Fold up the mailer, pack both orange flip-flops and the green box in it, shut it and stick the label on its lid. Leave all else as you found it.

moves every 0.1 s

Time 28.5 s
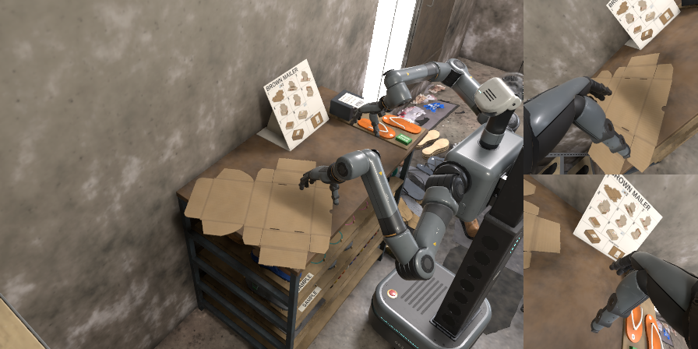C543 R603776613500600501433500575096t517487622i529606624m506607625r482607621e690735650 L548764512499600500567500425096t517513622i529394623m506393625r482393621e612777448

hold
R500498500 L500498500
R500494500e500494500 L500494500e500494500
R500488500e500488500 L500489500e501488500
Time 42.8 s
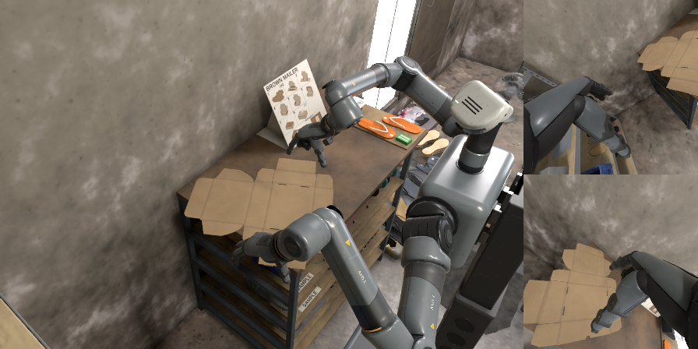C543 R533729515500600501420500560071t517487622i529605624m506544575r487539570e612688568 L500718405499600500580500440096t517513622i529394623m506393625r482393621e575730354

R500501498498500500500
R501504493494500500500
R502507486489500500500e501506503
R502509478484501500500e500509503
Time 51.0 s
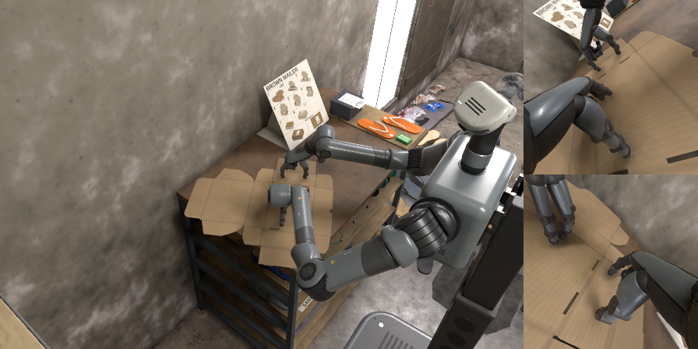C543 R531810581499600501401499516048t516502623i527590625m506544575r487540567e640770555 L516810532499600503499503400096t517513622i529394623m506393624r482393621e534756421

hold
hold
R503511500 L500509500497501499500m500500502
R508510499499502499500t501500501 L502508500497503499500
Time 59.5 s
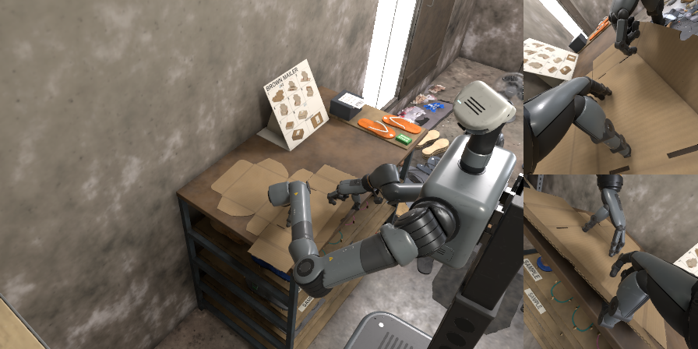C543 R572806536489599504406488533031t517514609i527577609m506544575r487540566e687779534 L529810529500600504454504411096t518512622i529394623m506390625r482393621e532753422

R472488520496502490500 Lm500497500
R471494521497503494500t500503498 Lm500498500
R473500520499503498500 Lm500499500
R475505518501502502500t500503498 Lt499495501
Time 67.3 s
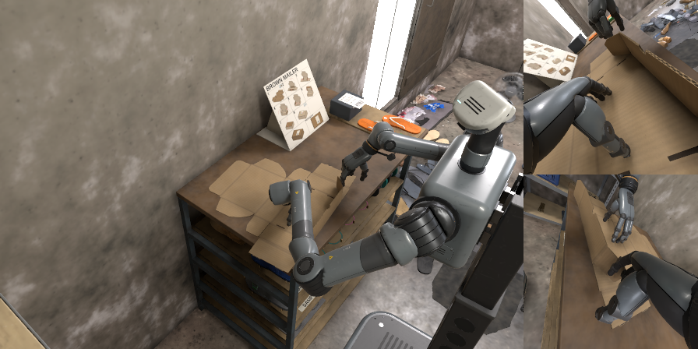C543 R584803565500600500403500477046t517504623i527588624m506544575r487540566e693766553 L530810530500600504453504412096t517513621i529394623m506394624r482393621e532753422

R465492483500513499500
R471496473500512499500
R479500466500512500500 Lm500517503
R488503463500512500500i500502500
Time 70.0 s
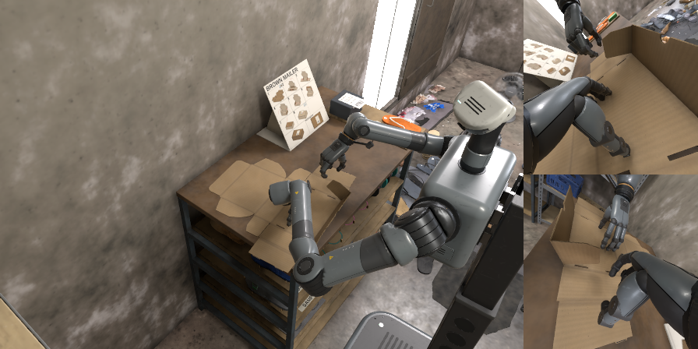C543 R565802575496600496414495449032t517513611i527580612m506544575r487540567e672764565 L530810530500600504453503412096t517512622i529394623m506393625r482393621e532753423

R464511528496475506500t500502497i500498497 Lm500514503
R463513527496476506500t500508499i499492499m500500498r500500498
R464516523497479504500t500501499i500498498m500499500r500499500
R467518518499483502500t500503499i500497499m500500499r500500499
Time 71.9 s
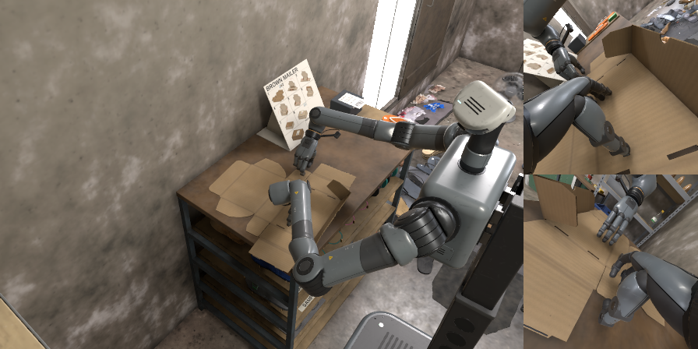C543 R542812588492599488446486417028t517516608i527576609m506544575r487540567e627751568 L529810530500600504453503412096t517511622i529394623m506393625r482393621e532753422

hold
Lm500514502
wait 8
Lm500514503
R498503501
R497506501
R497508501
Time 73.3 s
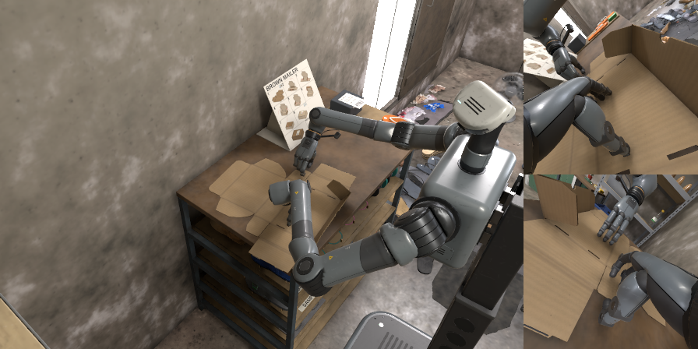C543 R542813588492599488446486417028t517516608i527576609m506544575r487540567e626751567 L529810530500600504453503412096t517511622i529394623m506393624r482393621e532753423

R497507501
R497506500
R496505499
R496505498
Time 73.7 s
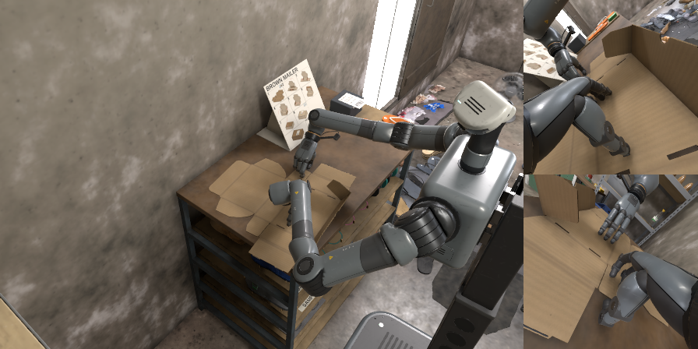C543 R542814587492599488446486417028t518516607i527576609m506544575r487540567e625751567 L529810530500600504453503412096t517511622i529394623m506393624r482393621e532753423

R495505497
R495504496
R495504496
R495503497
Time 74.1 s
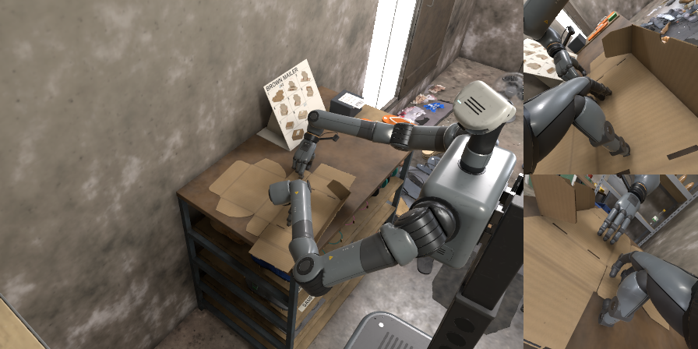C543 R541814586492599489446486417028t518516608i527576609m506544575r487540567e625751566 L529810530500600504453503412096t517511622i529394623m506393624r482393621e532753423

R496503498
R496504498t499500500 Lt501497500
hold
Rt499501500
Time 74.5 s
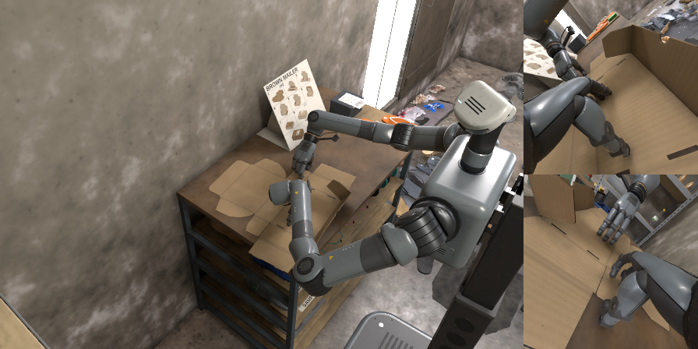C543 R541814585492599489446486417029t517514608i527576609m506544575r487540567e625751566 L529810530500600504453503412096t517512621i529394623m506393624r482393621e532753422

hold
R497504499 Lm500514503
Rt499502500
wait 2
Rt500503500
Rt500503499
Lt502497501
hold
R496501498
R496496497
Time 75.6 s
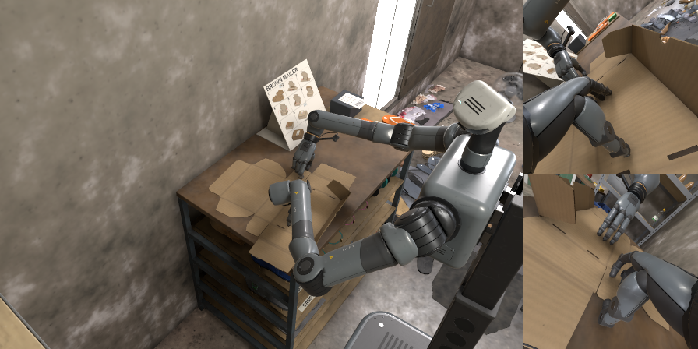C543 R541814585492599489446486417028t517515608i527576609m506544575r487540567e626752566 L529810530500600504453504412096t517512621i529394623m506393625r482393621e532753422

R495490496
R494486495t500503499 Lt501496501
R493485494 Lm500513503
R492485492
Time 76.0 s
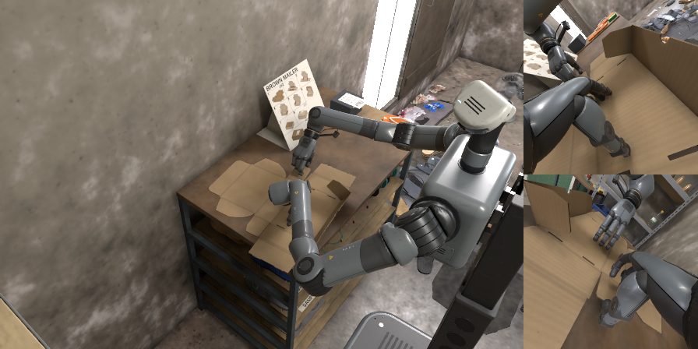C543 R540808585492599489446486417029t517515608i527576609m506544575r487540567e628752568 L529810530500600504453504412096t517512621i529394623m506394625r482393621e532753422

R491485490 Lm500512503
R490486488t500504498
R491490489
R493498493
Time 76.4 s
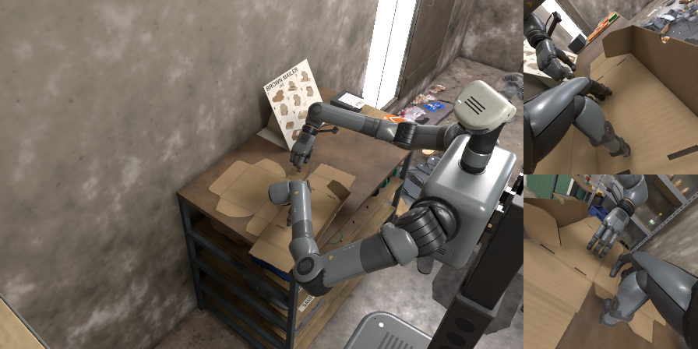C543 R538801581492599489446486417027t517516607i527576609m506544575r487540567e629751568 L529810530500600504453504412096t517512621i529394623m506393625r482393621e532753422

hold
Rt501501500
Rt501500500 Lm500512502
hold
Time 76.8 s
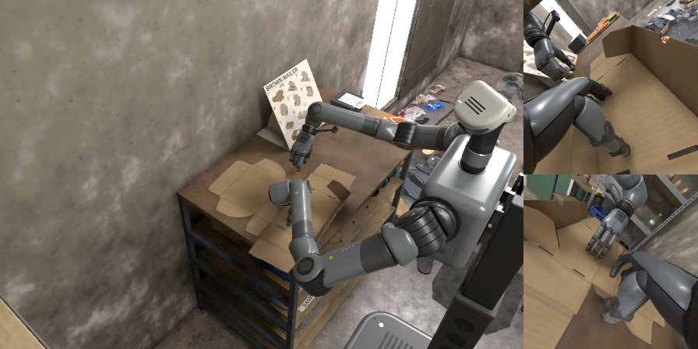C543 R538800581492599489446486417026t517517607i527576609m506544575r487540567e629751568 L529810530500600504453503412096t517512621i529394623m506393625r482393621e532753422

Rt501500501
Rt501500501
R497505500t501499501
R501505506500500499500
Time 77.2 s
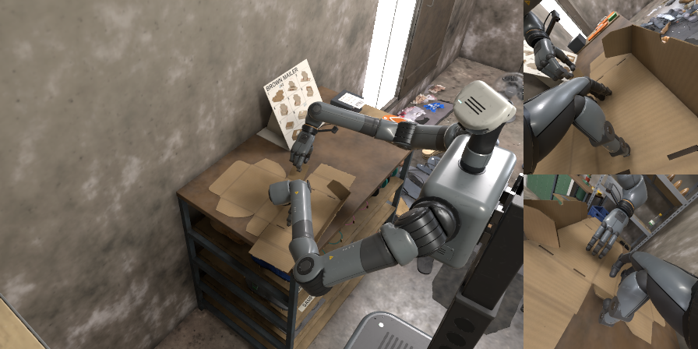C543 R538800581492599489446486417027t517516608i527576609m506544575r487540567e629751568 L529810530500600504453503412096t517512621i529394623m506393624r482393621e532753422

R505509513501500498500
R506520518
R503528516501500499500t499500500
R494527505
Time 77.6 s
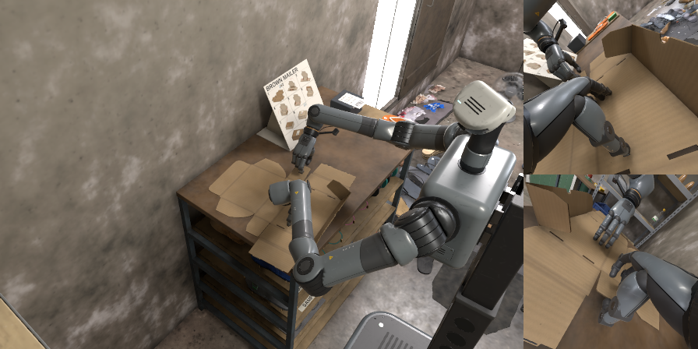C543 R541808587494599490446488417028t518516608i527576609m506544575r487540567e626750568 L529810530500600504453503412096t517511621i529394623m506393624r482393621e532753422

R486518495
R481504488
R479491484
R480481481
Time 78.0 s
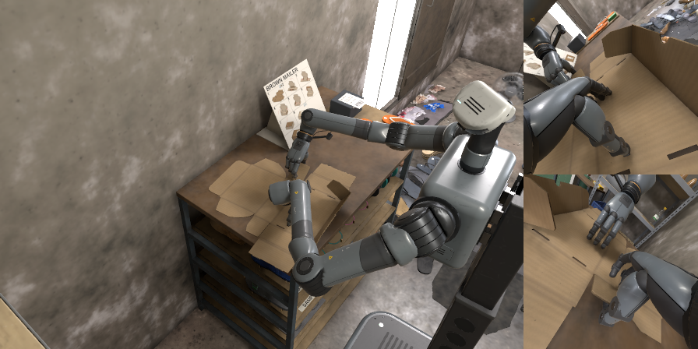C543 R533808581494599491446489417028t517516608i527576609m506544575r487540567e621749565 L529810530500600504453503412096t517511621i529394623m506393624r482393621e532753423

R481480478501500499500
R480484474502500498500 Lm500512503
R478491470503500498500
R477501469502500498500t500500499
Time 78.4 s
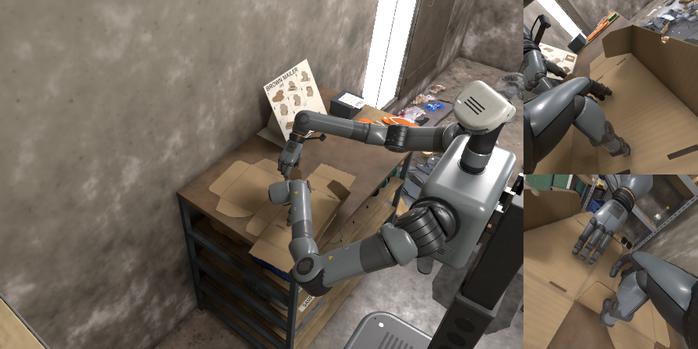C543 R526802570496600494445493417028t517516608i527576609m506544575r487540567e619750563 L529810530500600504453503412096t517511621i529394623m506393624r482393621e532753422

R478511471501500498500 Lt500497501
R481519476501500499500
R484522482
R489521488t501499500
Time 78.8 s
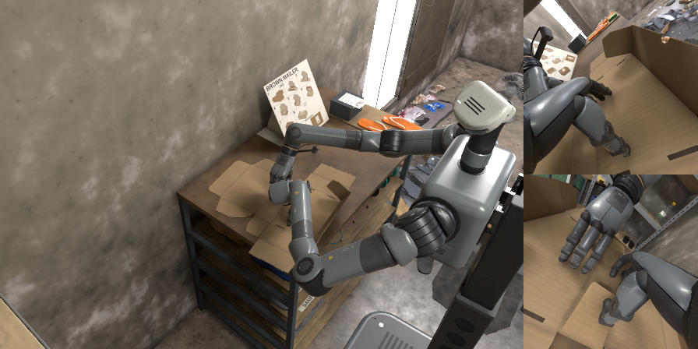C543 R518809558497600495445495416028t517516607i527576609m506544575r487540567e612750556 L529810530500600504453503412096t517512622i529394623m506393625r482393621e532753422

R493516494
R496510498
R499501502
R503490509 Lt500496501
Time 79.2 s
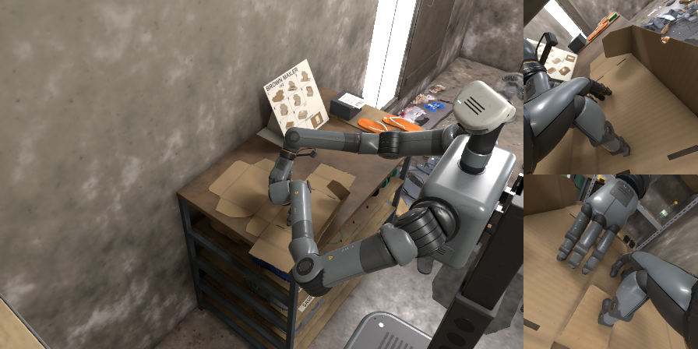C543 R518810557497600496445495416028t518515608i527576609m506544575r487540567e611751555 L529810530500600504453503412096t517511622i529394623m506393625r482393621e532753422

R507483517t499500500e512497515
R512483524 Lt500497500
R515489528501500499500
R514500528502500498500
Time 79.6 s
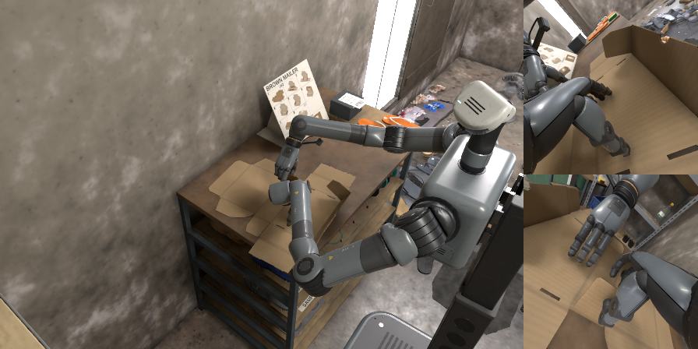C543 R523803566497600497445496417028t517516608i527576609m506544575r487540567e617750561 L529810530500600504453503412096t517511622i529394623m506393625r482393621e532753422

R512508525503500497500
R508508520
R505506514
R502503508
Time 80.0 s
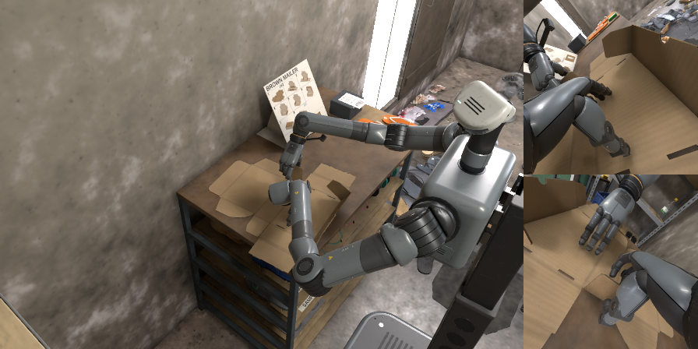C543 R529806575499600499445499416028t517516608i527576609m506544575r487540567e619749563 L529810530500600504453503412096t517511621i529394623m506393625r482393621e532753422

hold
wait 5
Rt500501500i500498500
Rt500505500i499495500
hold
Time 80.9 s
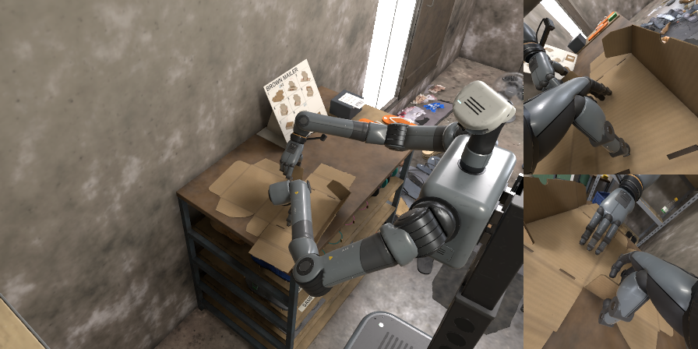C543 R529805575500600499445499416026t517517608i526574609m506544575r487540567e619749564 L529810530500600504453503412096t517511621i529394623m506393625r482393621e532753422

Rt500505500i499495500
Ri499494500
Rt500502500
Rt500502500i499494500
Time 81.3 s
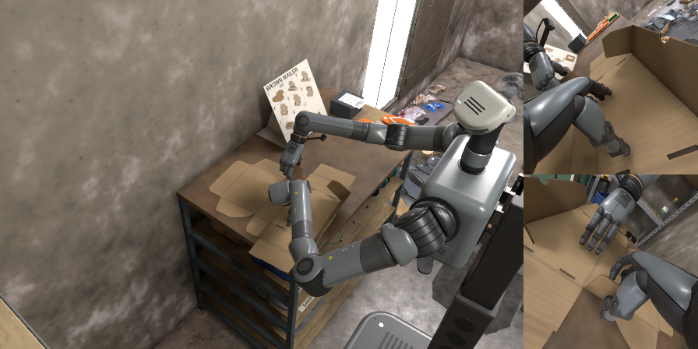C543 R529805575499600499445499416018t517521608i526568609m506544575r487540567e619749564 L529810530500600504453503412096t517511621i529394623m506393625r482393621e532753422

Rt500503500i499494500
Rt500503500i499494500
Rt500504500i499494499
Rt500504500i500494499
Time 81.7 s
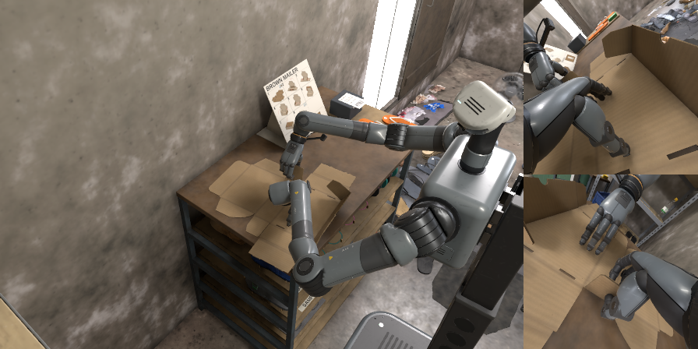C543 R529805575500600499445499416010t517525608i525560609m506544575r487540567e619749564 L529810530500600504453503412096t517511621i529394623m506393625r482393621e532753422

Rt500504500i500494500 Lt501497501
Rt500504500i500495500
Rt500499500i500495500
Rt500500499i500499499
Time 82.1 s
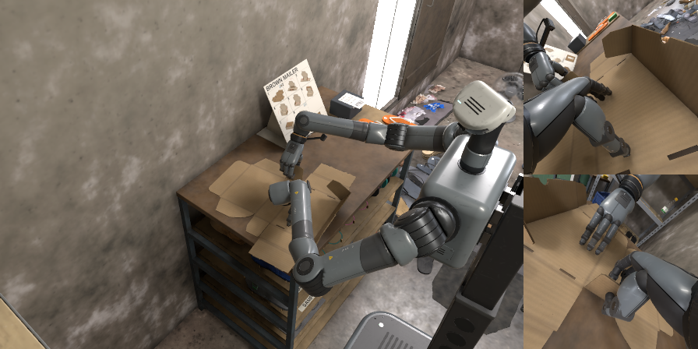C543 R529805575500600499445499416004t517528608i525554609m506544575r487540567e619749564 L529810530500600504453503412096t517512621i529394623m506393625r482393621e532753422

R497503501500500499500t501505497i500496497m500500498r500500499
Rt501512495i499492494m500500497r500500497
Rt502518493i499487491m500500497
Rt502516493m500500497r500500497
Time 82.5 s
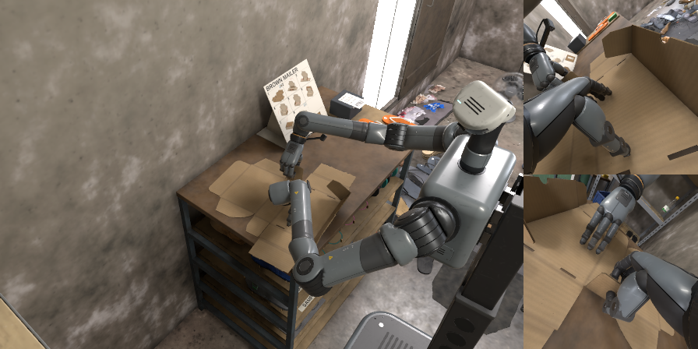C543 R529806575500600500445500416000t518531606i524547604m506545573r487540564e619749564 L529810530500600504453503412096t517512621i529394623m506393625r482393621e532753422

Rt502518493i499490495m500500497r500500497
Rm500500497r500500497 Lm500511502
Rt502518492i499489494m500500497r500500497
Ri499489492m500500497r500500497 Lt500496500
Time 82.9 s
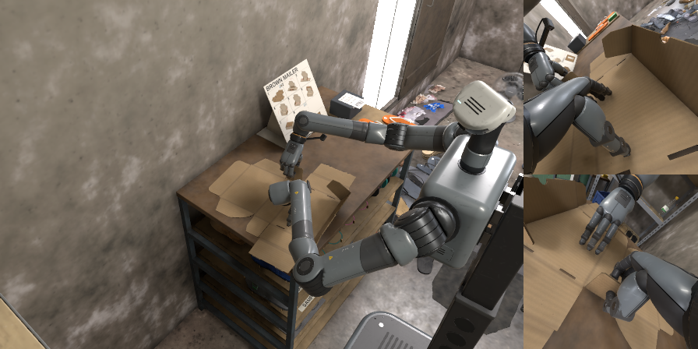C543 R529805575500600500445500417000t518532608i524547606m506546570r487540561e619749564 L529810530500600504453503412096t517512622i529394623m506393624r482393621e532753422

Rm500500497
Rm500500497r500501498 Lm500511503
Lt500496501m500511503
hold
R498503502500499500500m500499498r500501498
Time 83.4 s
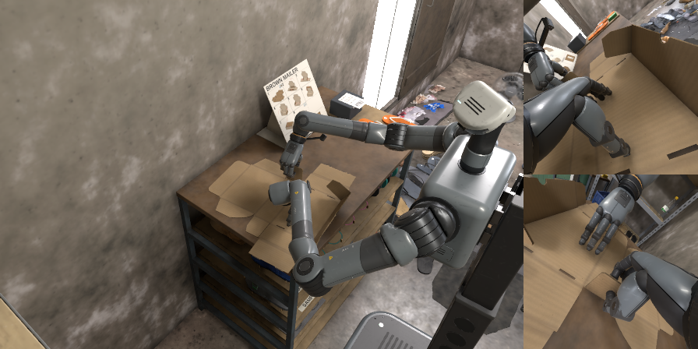C543 R529805575500600500445500417000t517532608i524547606m506547567r487541558e619749564 L529810530500600504453503412096t517512621i529394623m506393624r482393621e532753422

hold
hold
R502501499503499504500
R507499497506498509500
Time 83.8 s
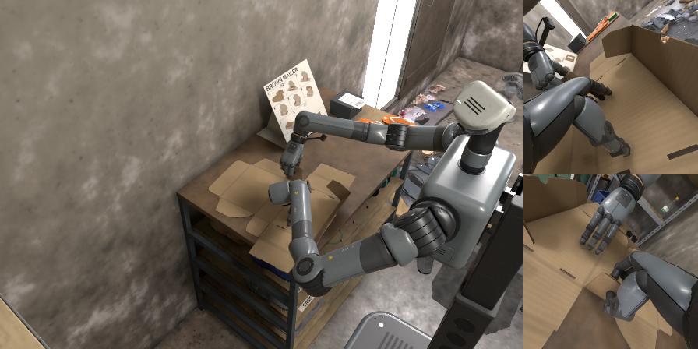C543 R529805575498600502445500416000t517532608i524547606m506546566r487542556e621750564 L529810530500600504453503412096t517511621i529394623m506393624r482393621e532753422

R513497494507498511500
R516498491508499512500 Lt499497501
R517500489508499513500m500499498r500501500 Lm500511503
R518503489508499513500 Lt499496501
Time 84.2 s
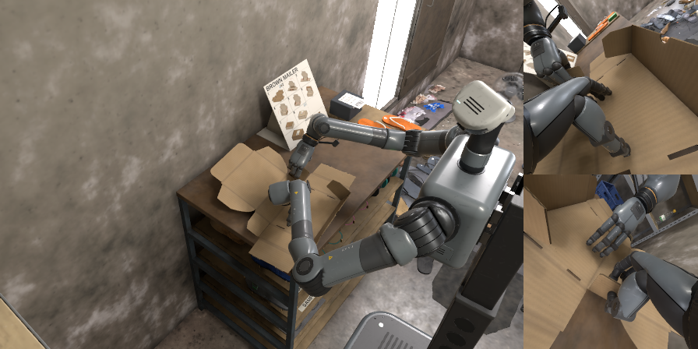C543 R534802572478597514446500416000t515532608i524547607m506546565r486542556e639760567 L529810530500600504453503412096t517512621i529394623m506393624r482393621e532753422

R518507488508499512500
R518510487507499512500
R517514488507499512500
R516516489507500512500t508517491i499489490
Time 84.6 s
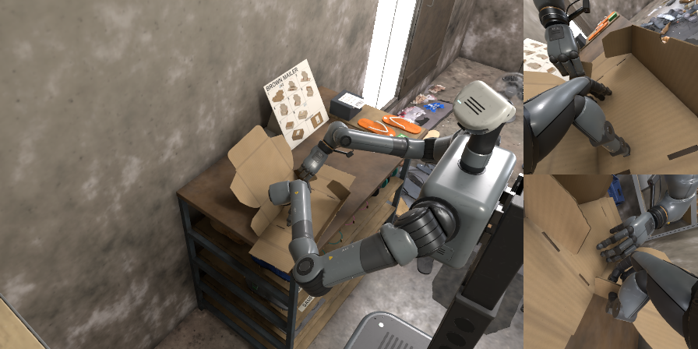C543 R540802569461589525446500416000t513532607i524547607m506547564r486543556e657766564 L529810530500600504453503412096t517511622i529394623m506393625r482393621e532753422

R513518490506500510500
R509518492505499508500
R504518495504499506500
R501519498502500504500
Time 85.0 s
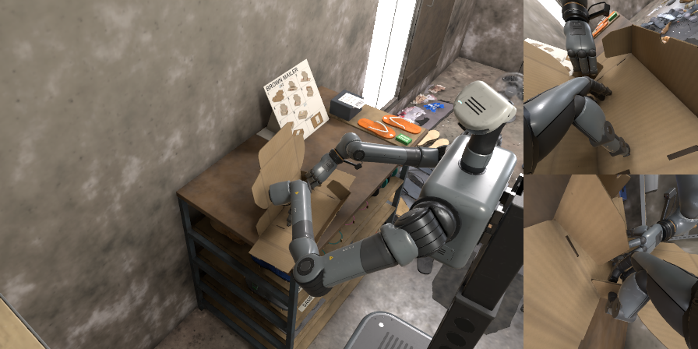C543 R545806565447577534446500416000t514532607i524546605m506547564r486543556e668770559 L529810530500600504454503411096t517511622i529394623m506393625r482393621e532753422

R499520500
R497521501t505518493i499491494m500498500
R496521502499499498500 L499520497
R494519502 L499520496
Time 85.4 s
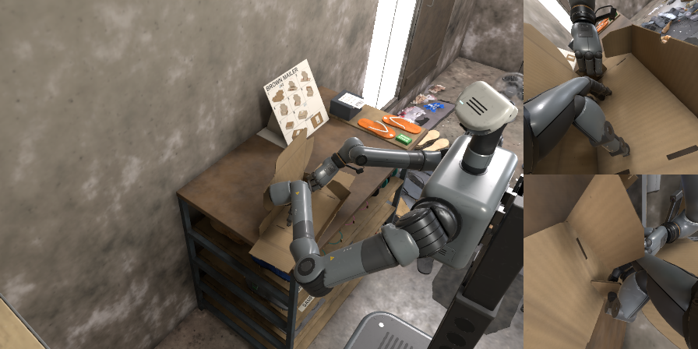C543 R546808565445575536446501416000t514531606i524546604m506547563r486543556e670771557 L529810530499600504454503411096t516511622i529394623m506393625r482393621e532753423

L499521496
Lm500511503
hold
Lt501497501
R495517503 L499521497
hold
Lt502497500
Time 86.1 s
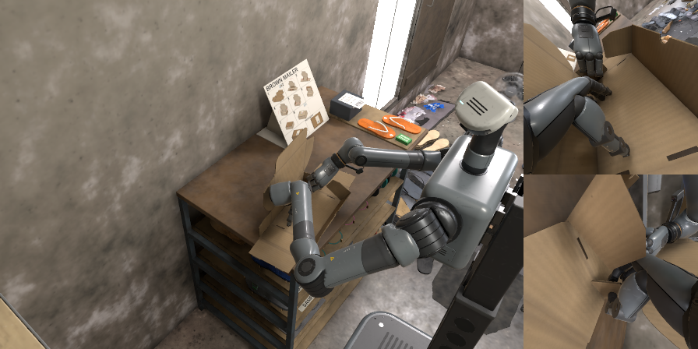C543 R546809565445575536446501416000t514531606i524545604m506547563r486543556e669771557 L529810530499600504454504411096t516512622i529394623m506393625r482393621e532753422

Lm500510502
hold
Lt502497501
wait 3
Lt502496501
hold
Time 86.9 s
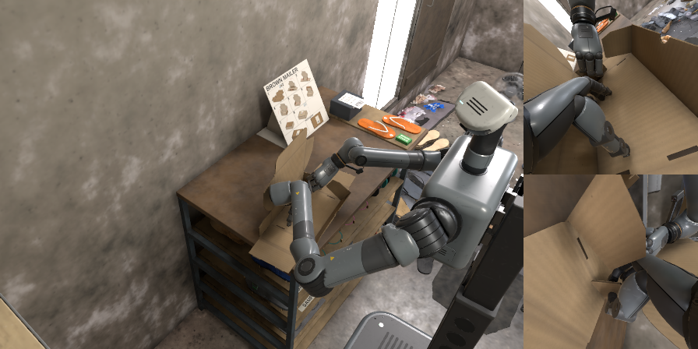C543 R546809565445575536446501416000t514531606i524545604m506547563r486543556e669771557 L529810530499600504454503411096t517512621i529394623m506393625r482393621e532753423

hold
Lm500510502
hold
hold
Lt503497501
hold
Lm500510503
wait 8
Lm500509503
hold
hold
Lm500509502
hold
hold
R497518502 L499508497
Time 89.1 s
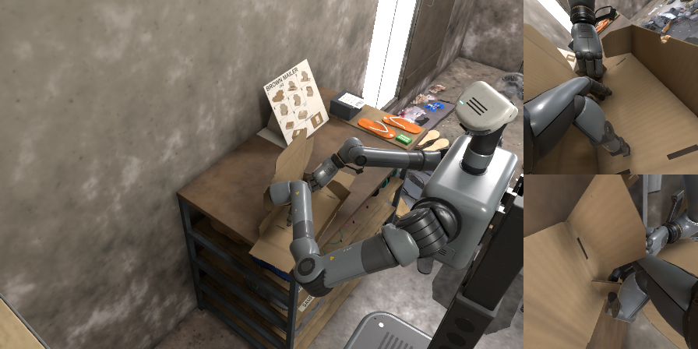C543 R546809565445575536446501416000t514531606i524545604m506547563r486543556e669771557 L529810530499600504454503411096t517511622i529394623m506393625r482393621e532753423

R500518501 L499494497
L498478500t501499501
L497465501498498500500t498502500m500499500
L497464493499489500500t498503500m500493498
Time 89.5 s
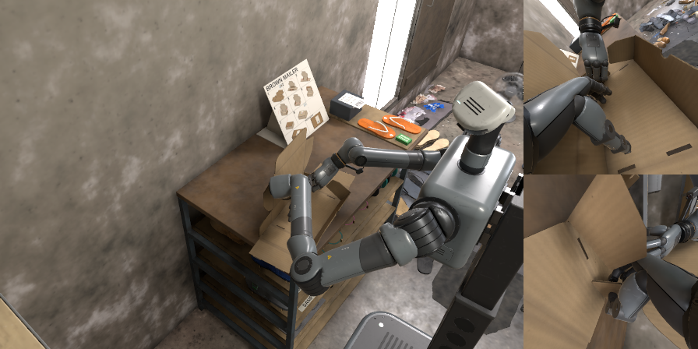C543 R546809565445575536446501416000t513531606i524546604m506547563r486543556e670771557 L529801528500600501455500411095t519509623i529394623m506401627r482393621e530750421

L494467483499479500500t498503499m500492498
L492475475499472500500
L491482472500469499500t499501500
L490485471500468499500
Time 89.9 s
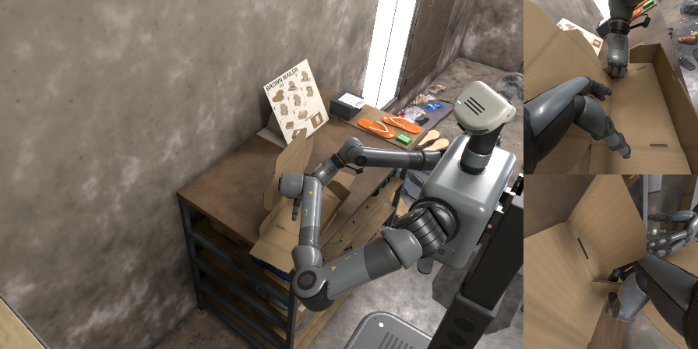C543 R546809565445575536446501416000t513531606i524546604m506547563r486543556e670771557 L527788518500600500493500400096t517513622i529394623m506393625r482393621e531747406

L488487472500467498500
L485491473501467497500
L481495474502468495500
L475501475504469492500
